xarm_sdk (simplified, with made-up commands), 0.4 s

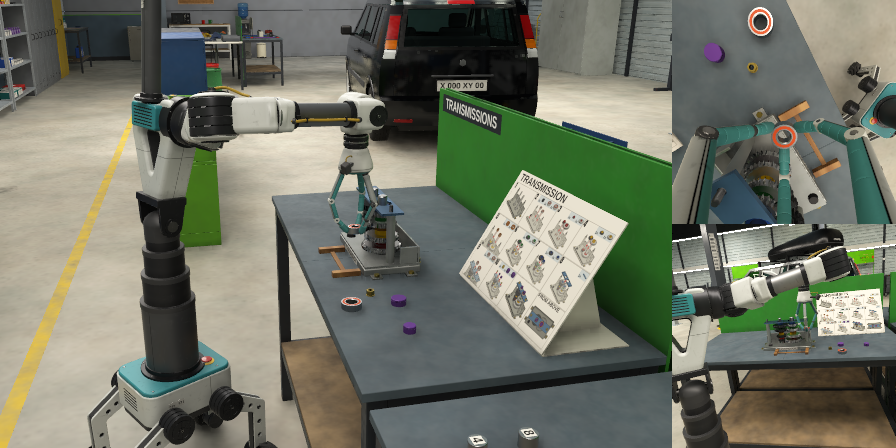R 218 -591 128, 0 0 -100, 0 100 0, 28, tips 0 -21 198, 18 11 198, -18 11 198. Base. Camera -876 -1723 665, 64 70 -32, 74 -67 0
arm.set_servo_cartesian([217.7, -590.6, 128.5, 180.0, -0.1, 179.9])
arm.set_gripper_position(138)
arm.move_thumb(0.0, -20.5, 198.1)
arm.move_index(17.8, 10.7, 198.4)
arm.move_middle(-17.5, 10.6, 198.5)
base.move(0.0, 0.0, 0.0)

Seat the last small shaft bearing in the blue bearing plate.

arm.set_servo_cartesian([303.3, -541.5, 198.6, 179.9, -0.1, 179.9])
arm.set_gripper_position(65)
arm.move_thumb(0.0, -4.5, 193.0)
arm.move_index(-3.6, -1.8, 190.2)
arm.move_middle(3.3, -1.8, 190.2)
base.move(0.1, 0.1, 0.0)
